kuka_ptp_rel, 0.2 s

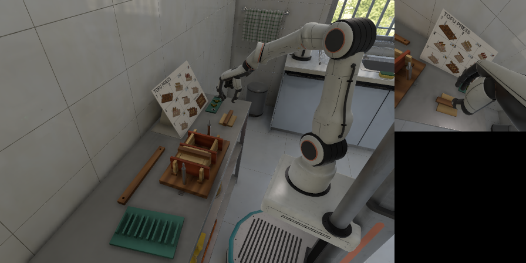R joints 39 4 115 27 42 -75, 535 -258 179, -1 0 -100, 100 -2 -1, 36, tips 21 38 177, 34 95 178, 9 96 178, -14 57 94, -31 56 85. Torso joints 499. Base. Camera 137 736 799, 40 -67 -63, -86 -51 0

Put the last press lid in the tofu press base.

PTP_REL {A1 3.11, A2 6.00, A3 -4.10, A4 2.89, A5 4.04, A6 -12.23}
GRIP(36.6)
